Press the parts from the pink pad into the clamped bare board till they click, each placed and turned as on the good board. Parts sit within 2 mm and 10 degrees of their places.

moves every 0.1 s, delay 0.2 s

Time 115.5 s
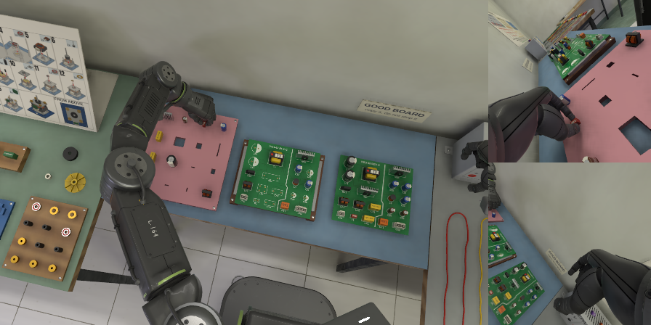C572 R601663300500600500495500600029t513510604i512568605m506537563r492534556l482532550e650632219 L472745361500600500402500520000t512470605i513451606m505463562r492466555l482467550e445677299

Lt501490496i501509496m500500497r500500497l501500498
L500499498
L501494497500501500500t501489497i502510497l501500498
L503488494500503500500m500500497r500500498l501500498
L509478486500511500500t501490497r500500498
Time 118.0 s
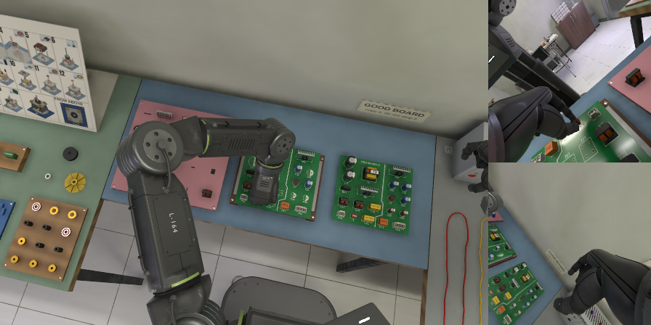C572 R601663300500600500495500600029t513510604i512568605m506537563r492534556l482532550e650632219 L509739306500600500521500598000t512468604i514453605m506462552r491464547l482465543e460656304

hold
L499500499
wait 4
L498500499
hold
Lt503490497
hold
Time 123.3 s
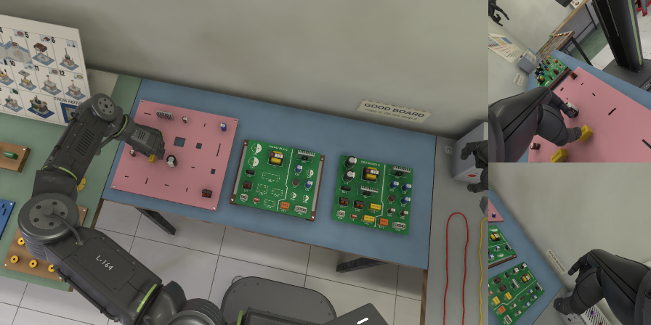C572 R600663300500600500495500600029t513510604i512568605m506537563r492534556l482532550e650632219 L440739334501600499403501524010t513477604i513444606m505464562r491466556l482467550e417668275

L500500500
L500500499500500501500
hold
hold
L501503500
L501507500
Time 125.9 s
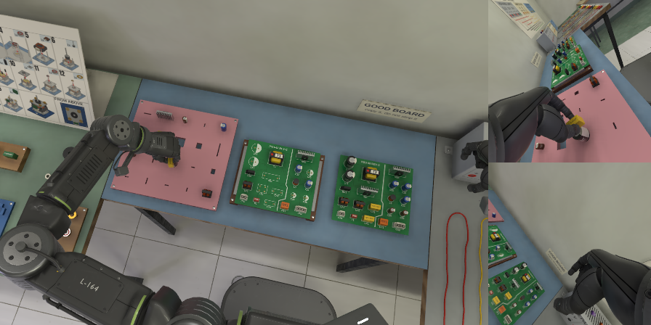C572 R600663300500600500495500600029t513510604i512568605m506537563r492534556l482532550e650632219 L456733328497600499402497483001t512472604i513452606m506464554r492467550l482467545e409670260

L583495467502455497500t502489497r500499499l500499499
Re500500500 L582496467502456497500e520493546
L583497471502456497500
L587497479503454496500
L581500483504457496500r500499499e580493599
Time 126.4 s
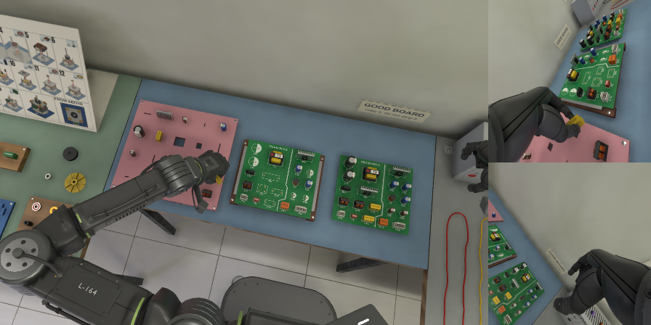C572 R600663300500600500495500600029t513510604i512568605m506537563r492534556l482532550e650632219 L487731315496600498429496430002t513472604i513452606m505463553r492466548l482465543e410670261

L569505482504463496500e586496586
L548511479503474497500e573495561
L525518479502484498500e551496537
L509519483e531495520
L500519490e517498510
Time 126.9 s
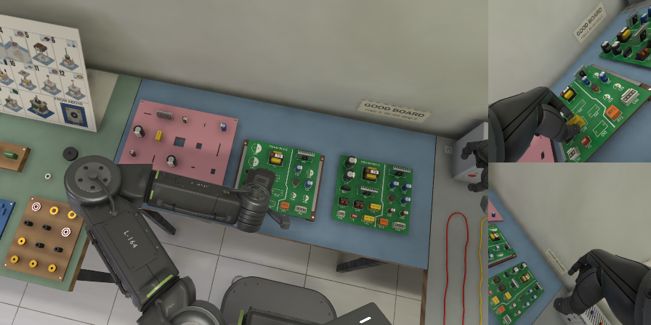C572 R601663300500600500495500600029t513510604i512568605m506537563r492534556l482532550e650632219 L515733308499600499472499404002t513472605i513452606m505463553r492465547l482465543e436668294

L498514495e509499505
Le504500502
hold
hold
hold
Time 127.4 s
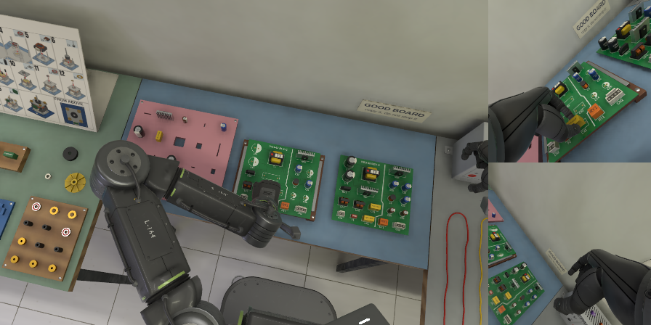C572 R601663300500600500495500600029t513510604i512568605m506537563r492534556l482532550e650632219 L517739304500600500479500402002t513472605i513452606m505463553r492465547l482465543e444667299

hold
L500501500499500499500
L500502501498500498500
L500503501
L499504500
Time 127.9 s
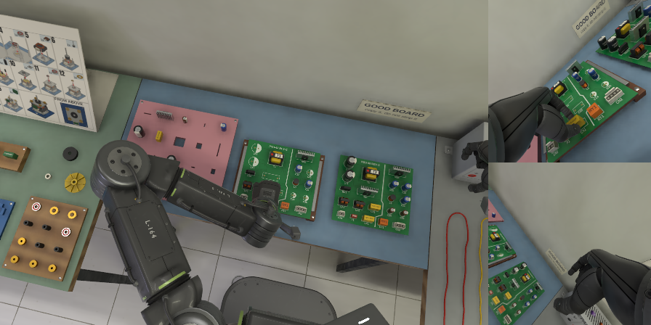C572 R601663300500600500495500600029t513510604i512568605m506537563r492534556l482532550e650632219 L517740304500600500479500402002t513472605i513452606m505463553r492465547l482465543e444667299

L499504499
L499504499
hold
hold
hold
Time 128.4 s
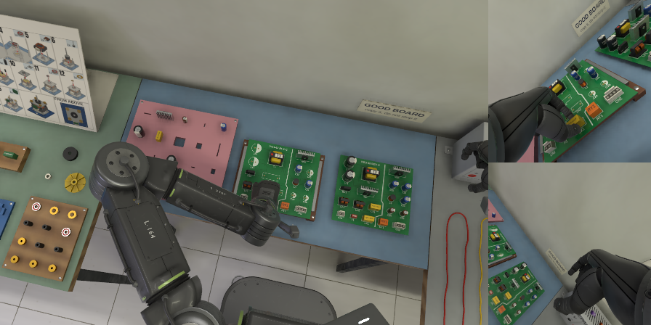C572 R601663300500600500495500600029t513510604i512568605m506537563r492534556l482532550e650632219 L517741304502600498479499402002t513472605i513452606m505463553r492465547l482465543e443668299

L500503499t501486495i503514494r499499500
L500506499t502478491i504521490
L499509499t503475489i505524487
L499511499
L499511499
Li505524488
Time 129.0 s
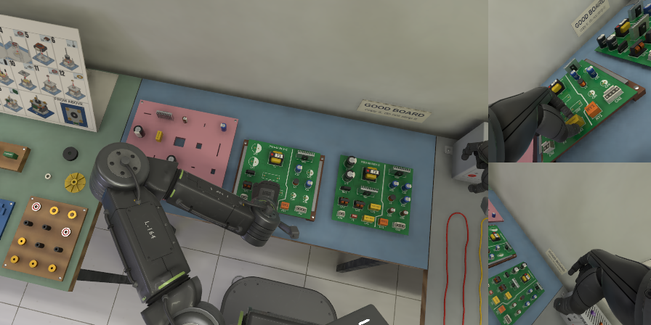C572 R601663300500600500495500600029t513510604i512568605m506537563r492534556l482532550e650632219 L517742304502600499479499402001t512471604i514453605m505463553r491464547l482465543e443668299

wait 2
L499504500t502482493i503518492
L499499500t501494498i501507498
L499494500t500501500i499500500e499492500
L499488500i499500500
L498481503i500499500
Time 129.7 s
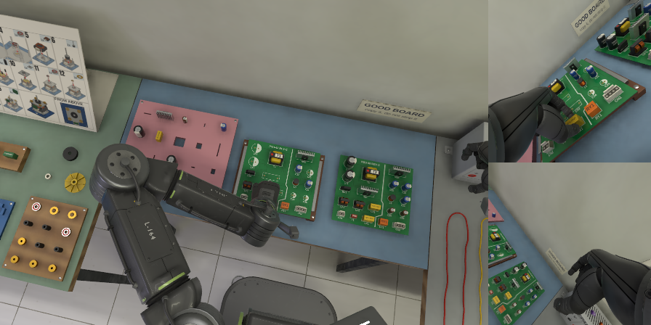C572 R601663300500600500495500600029t513510604i512568605m506537563r492534556l482532550e650632220 L517742304502600499479499402001t513472604i515452605m505463553r491464547l482465543e443669299

L494475507501500501500t500500499i500498500
L481477514t500503499i499494499m500500501
L466482520501500502500t500510500i499488500m500502503r500501504l501502502
L447490529t500510501i499488500m500501506r500501503l500502505e444494455
L434495535m500500504r500501506l500501503e436508441
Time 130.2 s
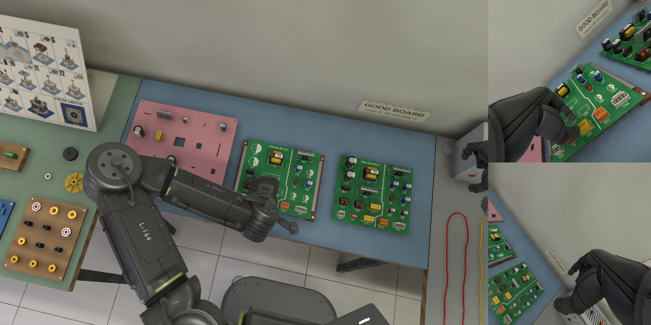C572 R601663300500600500495500600029t513510604i512568605m506537563r492534556l482532550e650632219 L516736306501600499479499402005t512474604i514450605m505463553r491464547l482465543e440664297

L426498540m500500505r500501504l500500502e437517433
L423499543501499500500m500500504r500501504l500500501e445522432
L421499545r500500502e459518439
L421500546l501500501
L421500547r500500501l501500501
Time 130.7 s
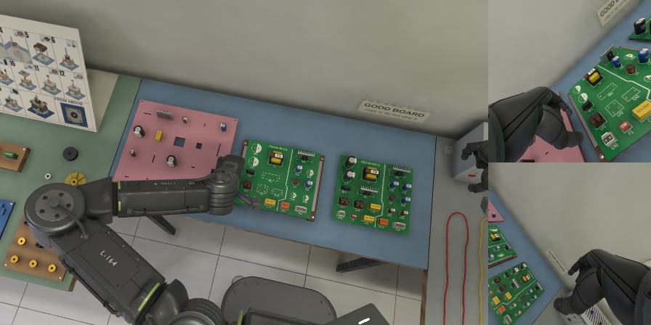C572 R600663300500600500495500600029t513510604i512568605m506537563r492534556l482532550e650632219 L493733319500600499479499402020t512484605i513438605m505464561r491466554l482467547e418667276

L421499547l501500501
L422499546l500500501
L424499545l500500502
L432502540
L443505533m500500501
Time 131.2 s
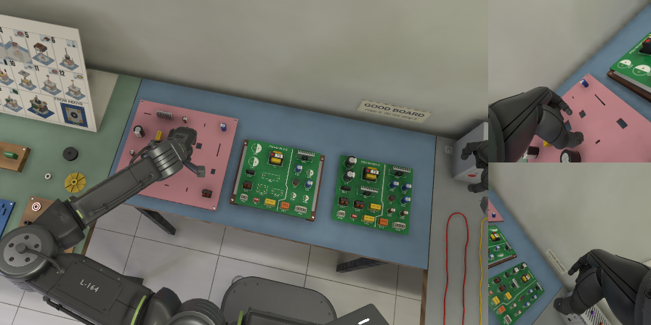C572 R601663300500600500495500600029t513510604i512568605m506537563r492534556l482532550e650632219 L463734338500600499480499402021t512484605i513437605m505464562r491466556l482467549e409670260

L461510523
L477515514
L489516506
L496515502
hold
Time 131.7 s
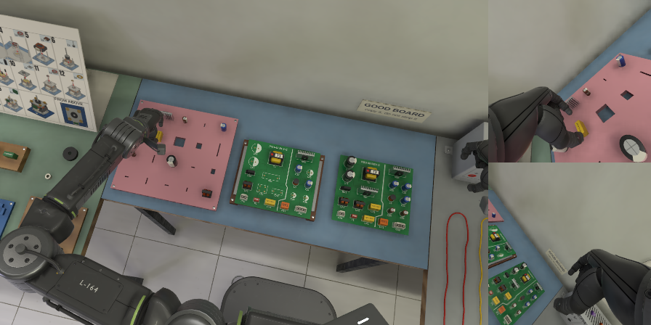C572 R600663300500600500495500600029t513510604i512568605m506537563r492534556l482532550e650632219 L443736350501600499480500402021t512484605i513437605m505464563r491466556l482467550e410671261

hold
hold
L501500499
hold
hold
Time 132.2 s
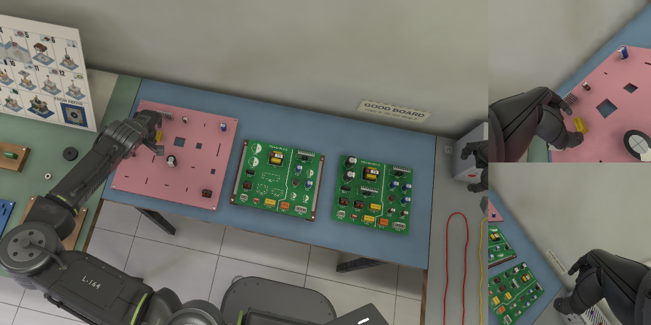C572 R600663300500600500495500600029t513510604i512568605m506537563r492534556l482532550e650632219 L441740351500600500480500402021t512484605i513437605m505464563r491466556l482467550e410671262

hold
hold
hold
L501499499
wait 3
L501503499
L500506499
L500509499
L500509499t500497500i500503500
L500507498t500495500i500505500
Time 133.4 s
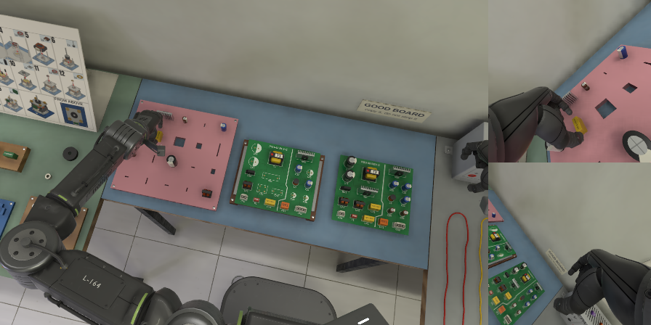C572 R600663300500600500495500600029t513510604i512568605m506537563r492534556l482532550e650632219 L442741351500600500480500402021t512484605i513437605m505464563r491466556l482467550e411671263

L501505498t500495500i500505500
L501502499t500495500i500505500
Lt500495500i500505500
Lt500499500i500501500
L500499499t501494498i501506498m500500499r500500499l500500499
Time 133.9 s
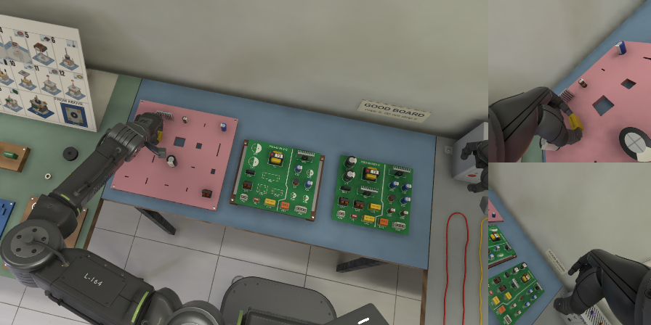C572 R600663300500600500495500600029t513510604i512568605m506537563r492534556l482532550e650632219 L442744351500600500480500402013t512479605i513442605m505464563r491466556l482467550e411672263

L500494499t502488497i502511497m500500497r500500497l501500498
L500487499t502486496i502514496
L501477499m500500497l501500498
L502469498500501500500t501486496i502514496m500500497r500500498l501500498
L507465496500504500500r500500498
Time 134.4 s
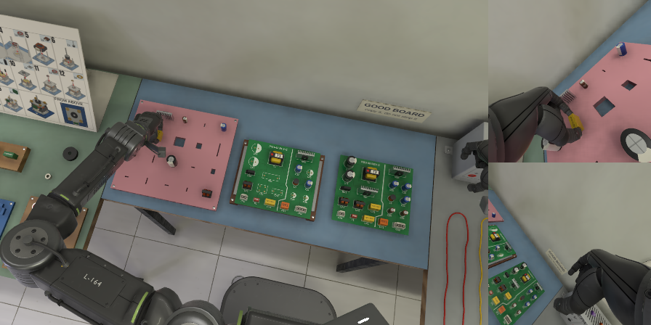C572 R600663300500600500495500600029t513510604i512568605m506537563r492534556l482532550e650632219 L442742351500600500480500402011t513478604i513444605m505464560r491466553l482467548e411671263

L515465491500509500500m500500497r500500498l500500498
L532472484500518500500
L550481475500528500500m500500497r500500498l500500498
L565490468500537500500
L576495463500542500500r500499498l500499498
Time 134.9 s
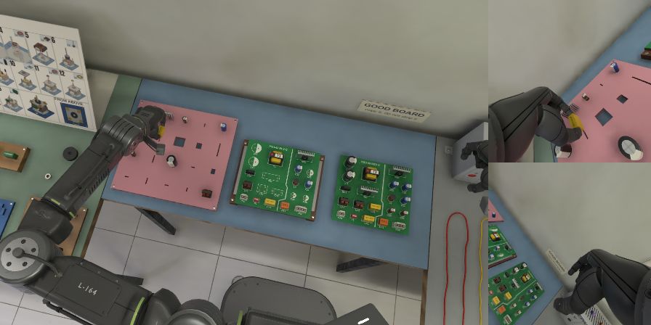C572 R600663300500600500495500600029t513510604i512568605m506537563r492534556l482532550e650632219 L449730347500600500466500406011t513477604i513444605m506464555r492466550l482467545e409670259

L581498460500545499500m500499499r500499498
Re499500501 L583499459499546499500e512493526
L584499458499547499500
L584499458499547499500
L584499458499548499500
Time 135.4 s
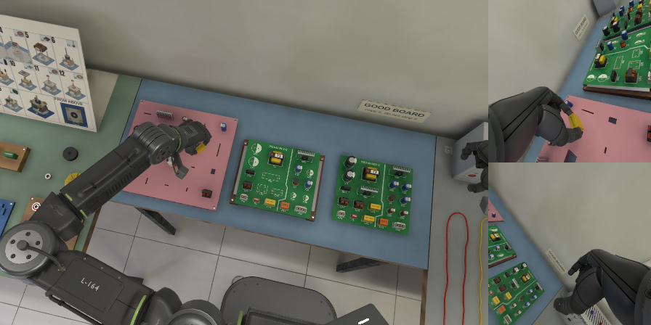C572 R600663300500600500495500600029t513510604i512568605m506537563r492534556l482532550e650632219 L475729335499600500425500434011t513477604i513444605m506463553r492466548l482466543e411670263

L584500458500548499500e534491550
L582500459500546499500e543493554
L578503460499544499500m500499499r500499499l500499500e547495553
L565508466499536499500
L550515474499528499500
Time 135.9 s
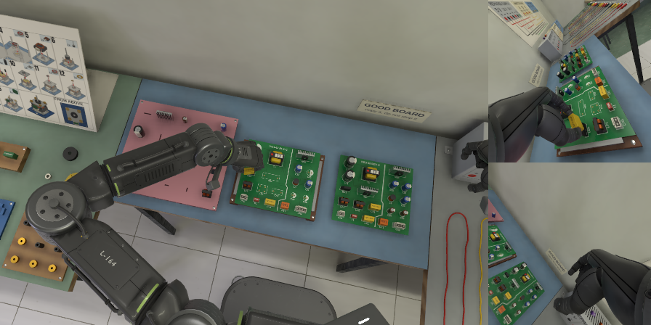C572 R601663300500600500495500600029t513510604i512568605m506537563r492534556l482532550e650632219 L507729320499600500401499490011t513477604i513444605m506463553r492466548l482466543e421666280

L531521483500518499500
L517525490
L507523495
L502519497
L500512498
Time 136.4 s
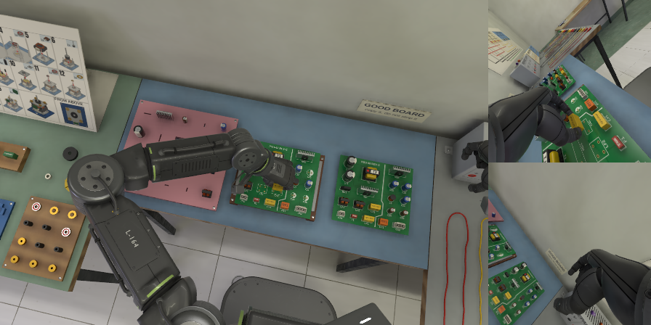C572 R601663300500600500495500600029t513510604i512568605m506537563r492534556l482532550e650632219 L522735312500600500402500520012t513477604i513444605m506462552r492465547l482465543e434668293

L500506499
hold
hold
hold
hold
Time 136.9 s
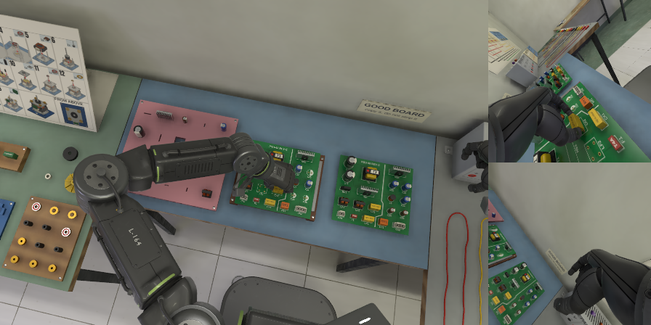C572 R601663300500600500495500600029t513510604i512568605m506537563r492534556l482532550e650632219 L523739312500600500402500521012t513477604i513444605m506462552r492465547l482465543e435671294

hold
L499500499
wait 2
L499500499500499499500
L499501499501499498500
L499502499
L499503500
L500504500
L500504500
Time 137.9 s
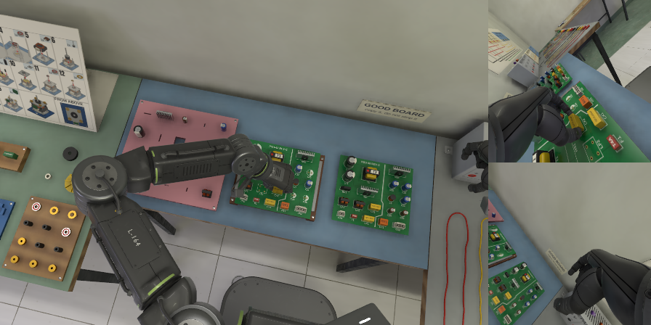C572 R601663300500600500495500600029t513510604i512568605m506537563r492534556l482532550e650632219 L522740312501600501402501520012t513477604i513444605m506462552r492465547l482465543e435671293

hold
hold
hold
L500502499t503478493i503522492m500501501r500499500
L500503499t504468486i505532485
L500505499t504467485i505532484
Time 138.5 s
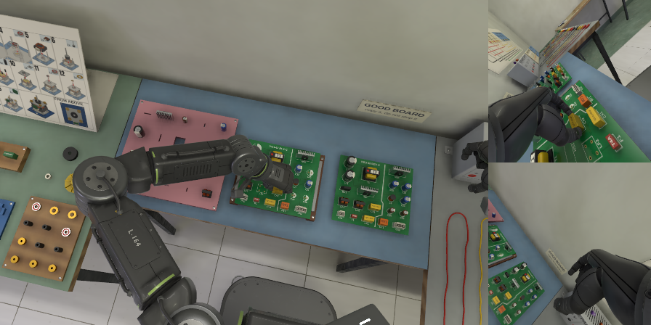C572 R601663300500600500495500600029t513510604i512568605m506537563r492534556l482532550e650632219 L522741312502600501402502520012t513477604i513444605m506462552r492465547l482465543e435672293

L499508499
L499510499t504467484m500499499
L499511499
L499511499
hold
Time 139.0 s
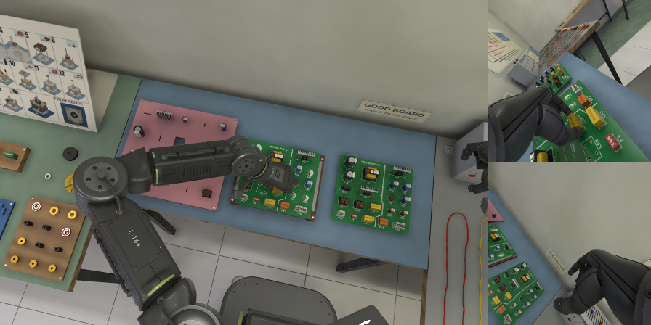C572 R601663300500600500495500600029t513510604i512568605m506537563r492534556l482532550e650631219 L522742312502600501402502520010t513477604i513445605m506462553r492464547l482465543e435672293

hold
hold
L500504500t502482494i503517494e502497502
L499498500t500499500i500500501
L500493499t500501500i500499500
L499487500500499500500t500501500i500499500
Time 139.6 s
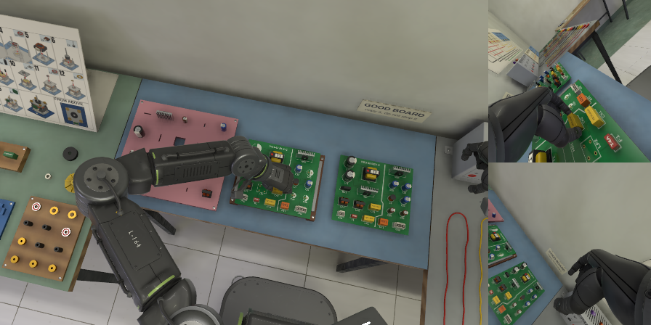C572 R601663300500600500495500600029t513510604i512568605m506537563r492534556l482532550e650632219 L523742312502600501402502520011t513477604i513445605m506462552r492464547l482465543e435672293

L496479502500498500500t500502500i500499500
L490473506499496501500t500502500i500498500
L476474518499492501500t500503500i500497500
L461480530499487501500t499499501i499502500m500502510r500502508l501502507
L446488543499482501500t499496500i500506499e474496476
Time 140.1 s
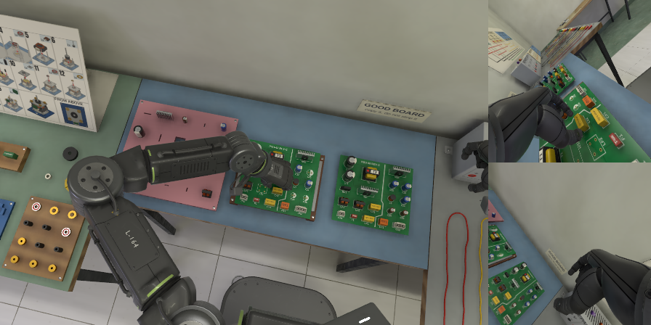C572 R601663300500600500495500600029t513510604i512568605m506537563r492534556l482532550e650632219 L521736313501600500402501518016t513480604i513441605m506462552r492464547l482465543e434669292

L436494551500478501500t501484497i502517496m500501506r500501504l500501504
L430497555500476501500t500499500i500501500m500499503r500500502l500500502
L427499557500475501500t501491498i501508498m500499500r499500500l500500499
L426499558500475501500t499506502i499493502m500500501r500500501l500500501
L426500558500475501500e493503491
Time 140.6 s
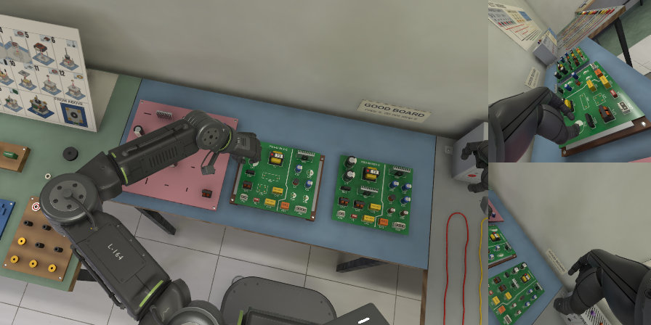C572 R601663300500600500495500600029t513510604i512568605m506537563r492534556l482532550e650632219 L500732330501600500400500493004t513473603i513449604m506463562r492466555l482467550e425668284

L426500558501475501500e498502497
L427500557501476501500e502501503
L433504552501478501500t500501500
L443509545501480501500
L459515532501485501500
